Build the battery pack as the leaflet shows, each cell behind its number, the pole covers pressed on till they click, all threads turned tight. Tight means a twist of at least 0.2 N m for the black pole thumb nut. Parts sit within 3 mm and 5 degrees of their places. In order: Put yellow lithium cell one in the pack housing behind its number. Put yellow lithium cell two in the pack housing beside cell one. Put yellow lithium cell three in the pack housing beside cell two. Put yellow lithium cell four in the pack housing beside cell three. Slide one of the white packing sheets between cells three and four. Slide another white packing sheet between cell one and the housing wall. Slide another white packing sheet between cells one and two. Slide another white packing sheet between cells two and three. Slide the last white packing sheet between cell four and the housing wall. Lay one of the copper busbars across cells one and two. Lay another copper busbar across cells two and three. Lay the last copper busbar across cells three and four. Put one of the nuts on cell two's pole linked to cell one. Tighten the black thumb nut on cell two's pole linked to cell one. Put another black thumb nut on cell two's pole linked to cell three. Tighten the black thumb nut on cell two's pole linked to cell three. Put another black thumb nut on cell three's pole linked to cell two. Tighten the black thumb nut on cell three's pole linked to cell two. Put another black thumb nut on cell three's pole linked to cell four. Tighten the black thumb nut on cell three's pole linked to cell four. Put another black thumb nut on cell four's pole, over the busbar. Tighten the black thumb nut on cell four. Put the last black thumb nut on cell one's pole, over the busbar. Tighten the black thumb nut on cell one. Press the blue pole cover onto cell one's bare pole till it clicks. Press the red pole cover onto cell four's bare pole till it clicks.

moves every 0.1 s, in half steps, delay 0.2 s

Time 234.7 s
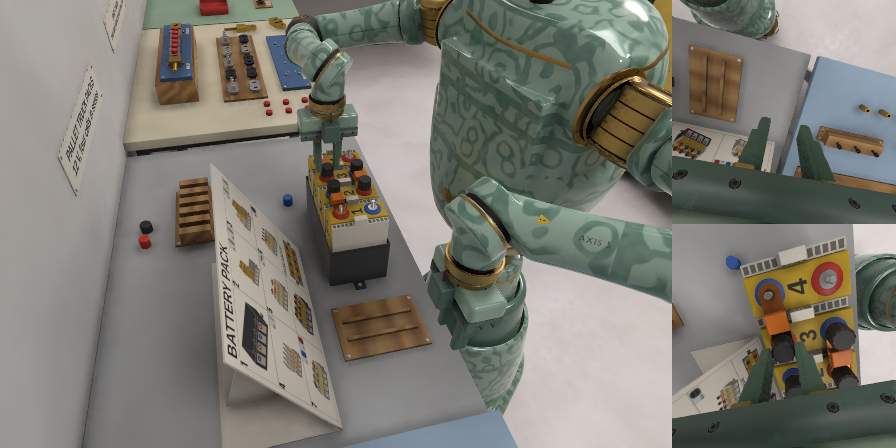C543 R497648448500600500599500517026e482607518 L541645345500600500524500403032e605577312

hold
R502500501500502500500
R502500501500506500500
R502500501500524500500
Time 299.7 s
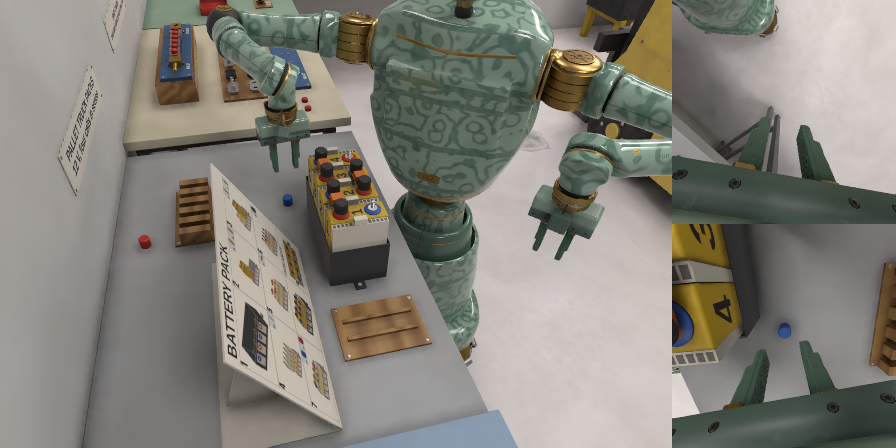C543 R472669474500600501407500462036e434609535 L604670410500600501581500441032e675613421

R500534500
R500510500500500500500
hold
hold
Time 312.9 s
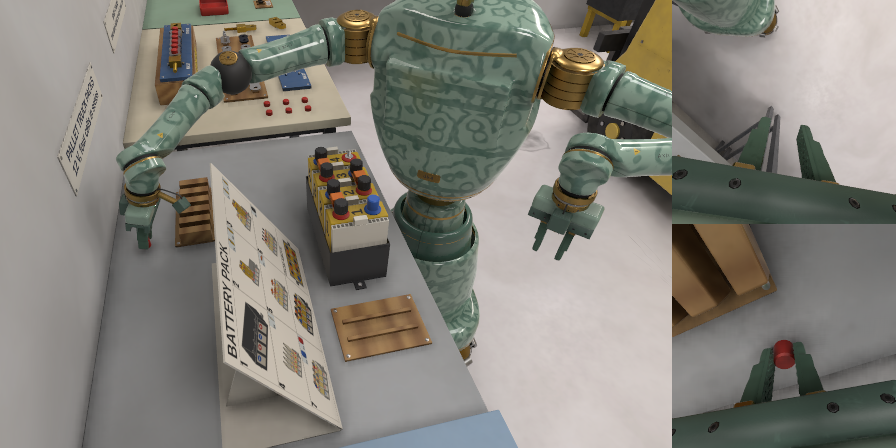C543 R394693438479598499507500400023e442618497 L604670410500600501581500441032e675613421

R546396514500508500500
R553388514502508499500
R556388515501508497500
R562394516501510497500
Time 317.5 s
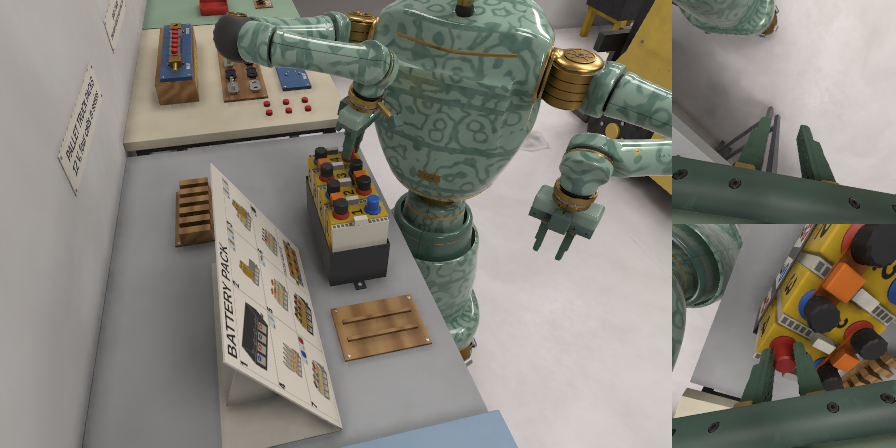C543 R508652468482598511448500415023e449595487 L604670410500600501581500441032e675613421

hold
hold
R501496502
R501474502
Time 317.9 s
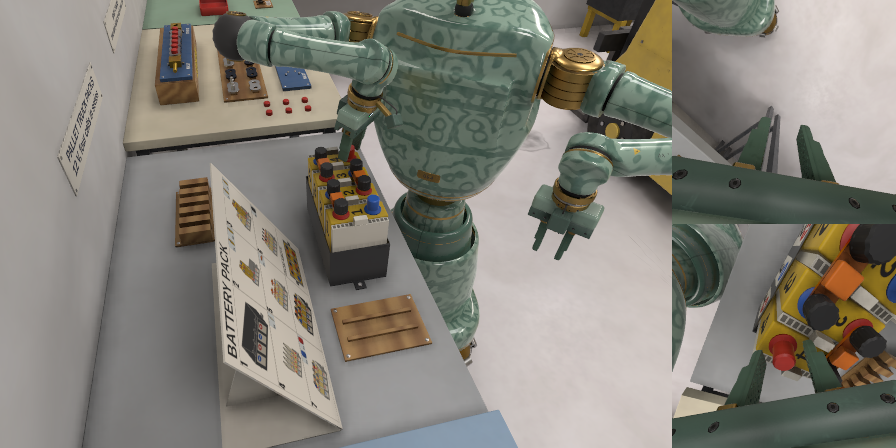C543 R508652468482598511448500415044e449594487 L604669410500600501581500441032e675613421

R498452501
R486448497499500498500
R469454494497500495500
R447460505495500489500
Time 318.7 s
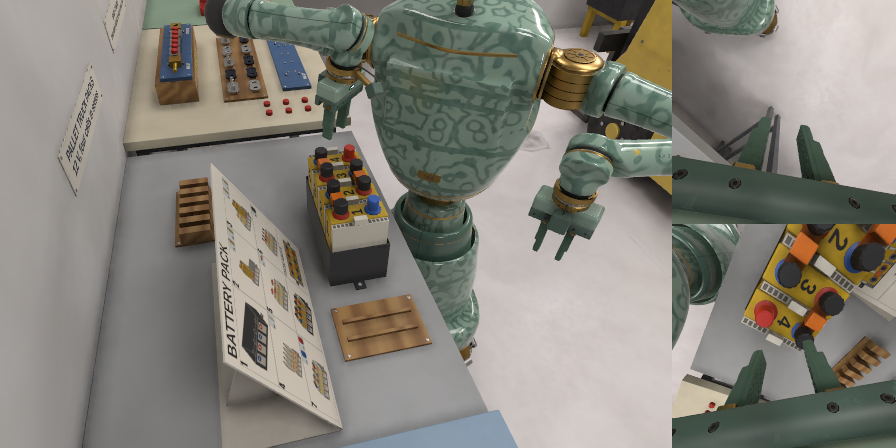C543 R497637469490599507448500415044e442589504 L604670410500600501581501441032e675613421

R466476538494500492500
R485488520498500497500
hold
hold
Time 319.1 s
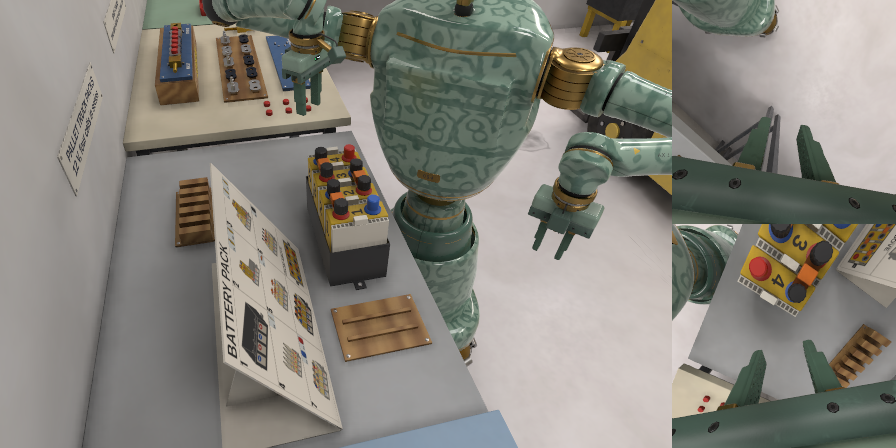C543 R485630478500600500448500415044e436592529 L604669410500600501581500441032e676613421

hold
hold
hold
hold
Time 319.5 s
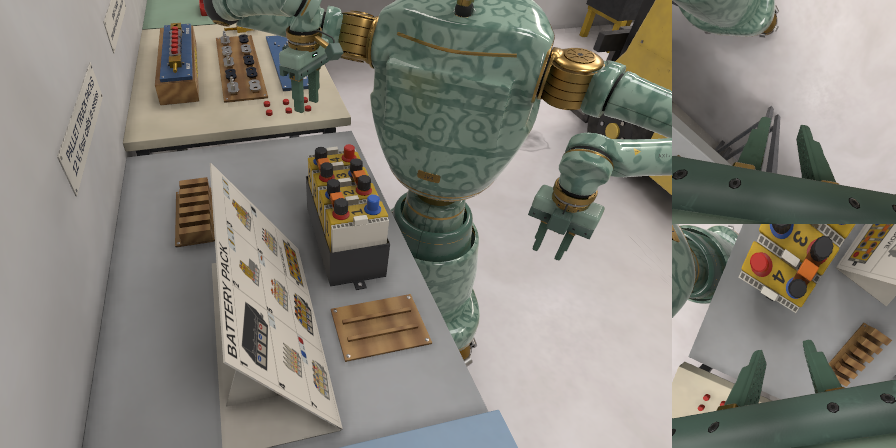C543 R484629479500600500448500415044e436593530 L604670410500600501581500441032e675613421

hold
hold
hold
hold
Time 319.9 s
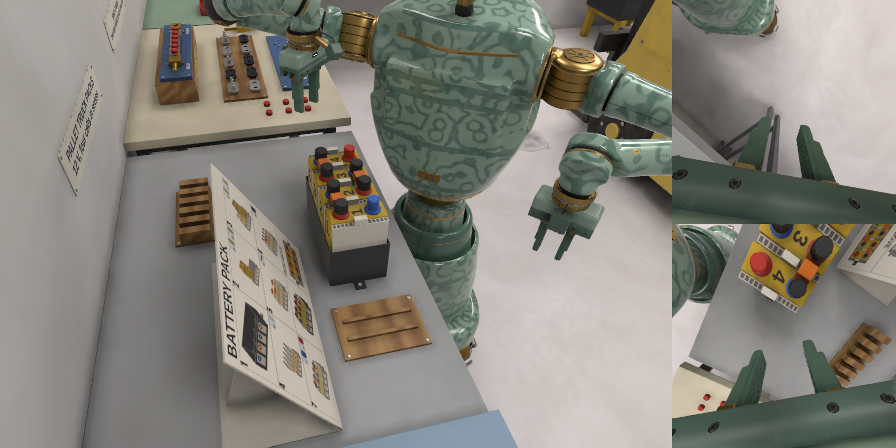C543 R484629479500600500448500415044e436592530 L604670410500600501581500441032e675613421

hold
hold
hold
hold
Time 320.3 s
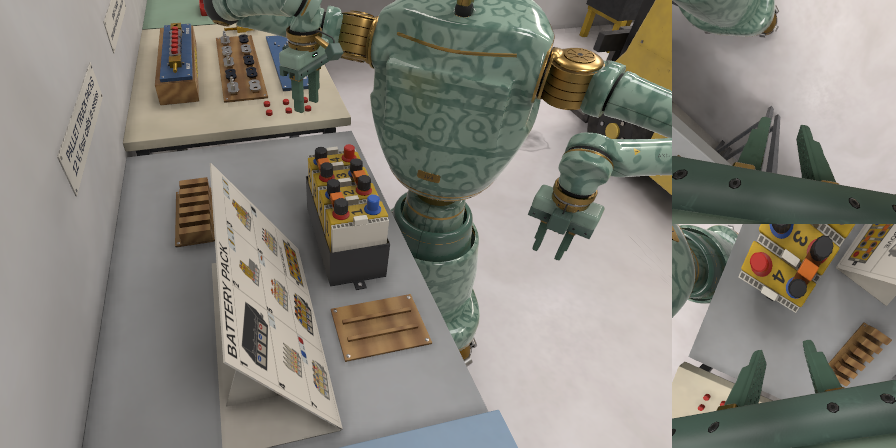C543 R484629479500600500448500415044e436592530 L604670410500600501581500441032e675613421

done
